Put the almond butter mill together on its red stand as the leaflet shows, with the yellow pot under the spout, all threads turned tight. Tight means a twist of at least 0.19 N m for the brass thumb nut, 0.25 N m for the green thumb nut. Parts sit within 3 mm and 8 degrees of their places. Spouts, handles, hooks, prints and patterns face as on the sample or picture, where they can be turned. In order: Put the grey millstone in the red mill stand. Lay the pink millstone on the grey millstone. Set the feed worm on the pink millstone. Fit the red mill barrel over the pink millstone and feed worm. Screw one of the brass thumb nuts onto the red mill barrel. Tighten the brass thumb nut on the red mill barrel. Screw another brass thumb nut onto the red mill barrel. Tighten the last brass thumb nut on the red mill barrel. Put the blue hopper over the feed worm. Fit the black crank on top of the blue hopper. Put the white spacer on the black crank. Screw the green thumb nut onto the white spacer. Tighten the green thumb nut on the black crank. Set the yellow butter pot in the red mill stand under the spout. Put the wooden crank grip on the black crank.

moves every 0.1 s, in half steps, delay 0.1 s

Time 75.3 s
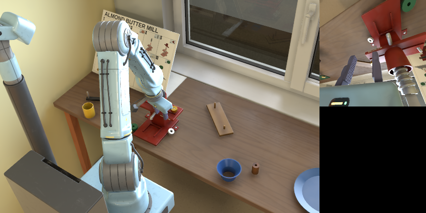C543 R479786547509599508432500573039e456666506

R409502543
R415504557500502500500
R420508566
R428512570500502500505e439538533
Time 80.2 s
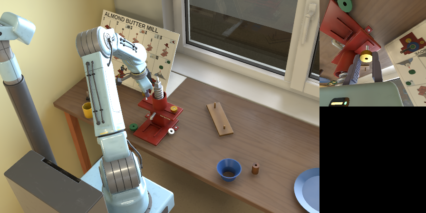C543 R466788583511599504458501591027e438683524

hold
R501508502
R501516502
R500518500
R499516498
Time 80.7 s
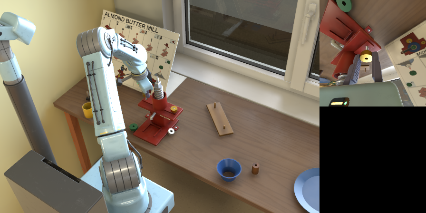C543 R466790584511599504458501591027e438684525

R500516500
R500514500
R500508500
hold
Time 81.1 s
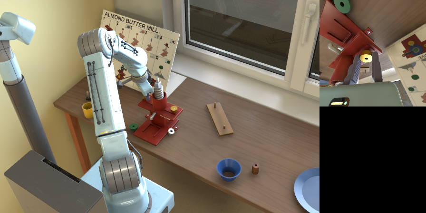C543 R466793583511599505458501591027e438686526

hold
R506502501500548500500
R511500501500596500500
R514500499500612500500
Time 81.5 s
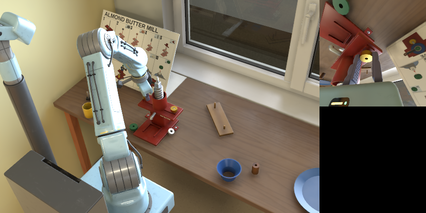C543 R467793583512599503471501596027e436687527

R515500496500614500500
R512500493500614500500
R511500491500614500500
R509500488500614500500e468540515
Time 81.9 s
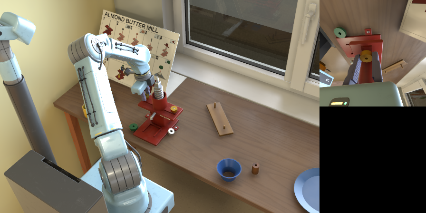C543 R469793583510599493553500585027e427695530

R506500488500614500500
R502500486500616500500
R500500487500614500500
R497500487500614500500
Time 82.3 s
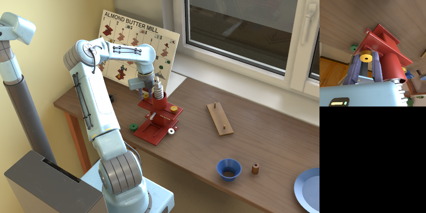C543 R471793580502599488599500514027e421703533

R494500487500612500500
R491500489500612500500
R491500492500606500500
R493500495500566500500
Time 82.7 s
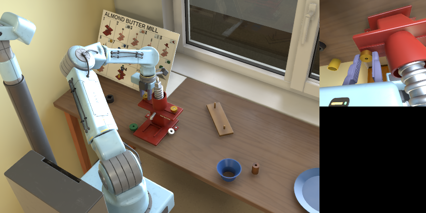C543 R469793578492599491575500434027e416709534

hold
hold
hold
R502500499498498497518
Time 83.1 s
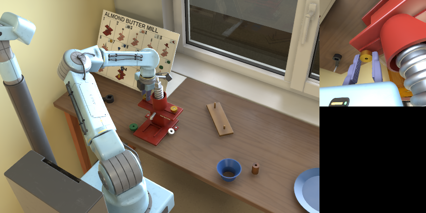C543 R469793577490599493553500415027e413712534

R503500498495488497500
R508500501495450497500
R512500506496410495500
R512498509498392497500
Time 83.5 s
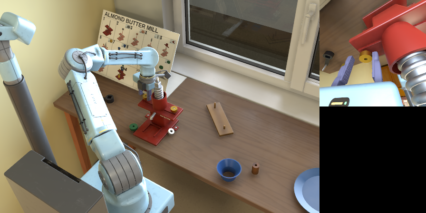C543 R470793577494599489573496432045e414711534

R508498514500390500500
R505500516500392500500
R502500516500390500500
R500500516500390500500
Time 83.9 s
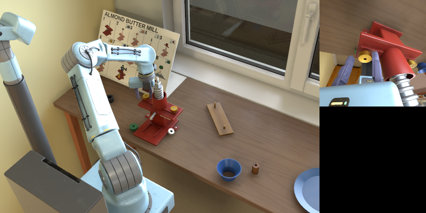C543 R471793580506599488600495508045e419704533

R496498514500392500500
R490498513500392500500e520468487
R489500511500392500500
R487500510500392500500
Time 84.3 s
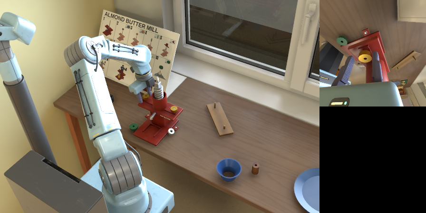C543 R470793583512599496561496579045e424697530

R487500506500390500500
R484500502497390500500
R486500498497398500460
R490500497494428499460
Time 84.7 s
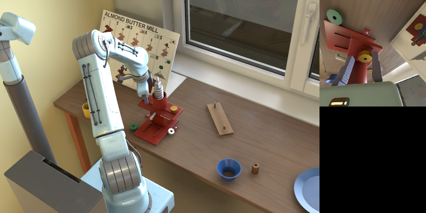C543 R467793584512599505483497598045e433688527

R498500494493470498460
R503502498496532498468
R512500499497588500500
R513500497498612501500
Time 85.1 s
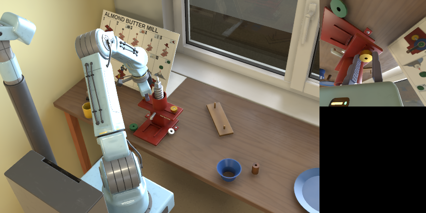C543 R467793584512599502480500598028e436687527

R513500494500618500500
R512500493500614500500
R510500490500616500500
R507500489500614500500
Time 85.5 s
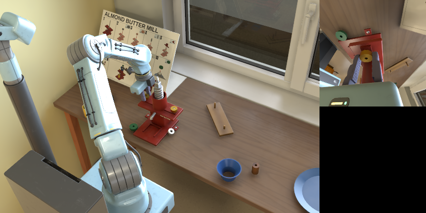C543 R470793583509599492562500578027e427695530

R506500488500614500500
R503500488500612500500
R500500487500612500500
R496500488500612500500e472536509
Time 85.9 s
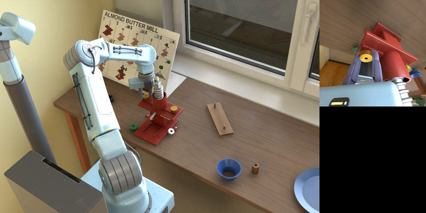C543 R471793580501599488600500504027e422702533

R494500489500614500500
R493500491500612500500
R491500492500606500500
R495500497500568500500
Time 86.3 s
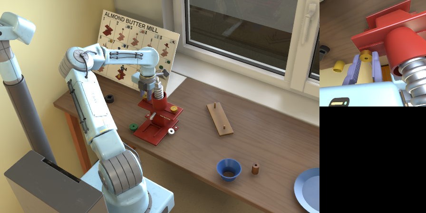C543 R469793577492599491569499427027e415710534

hold
hold
hold
R502500499499496498517
R504500499496488498500
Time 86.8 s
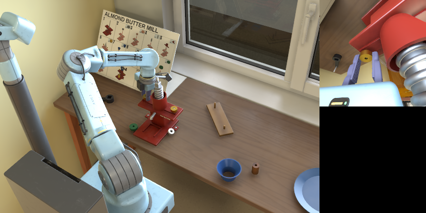C543 R469793577490599493553499415027e413712534

R508500501495450497500
R512500506496410495500
R510498510498392497500
R510500513499390498500
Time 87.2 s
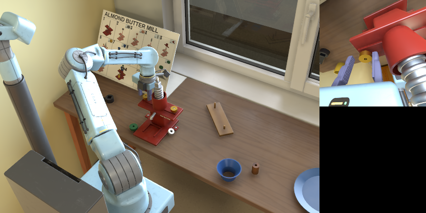C543 R470793577496599488579496439044e415710534

R507500515500392500500
R501500517500390500500
R498500517500390500500
R494500515500392500500
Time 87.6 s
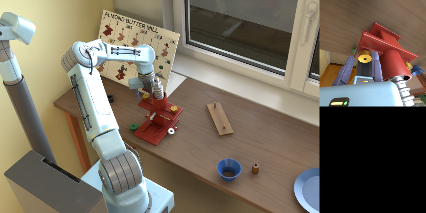C543 R472793581507599489598495518044e420703533

R493498513500392500500
R489498511498392501500
R486500508498390501500
R487500506500390500500
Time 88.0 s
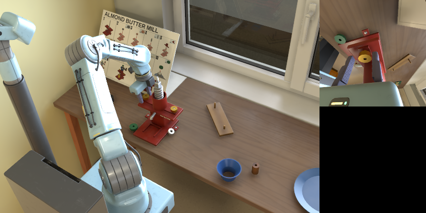C543 R470793584513599497553496585044e426694530

R487500503500390500500
R486500498497398500460
R490500497494430499460
R496500495493472498460
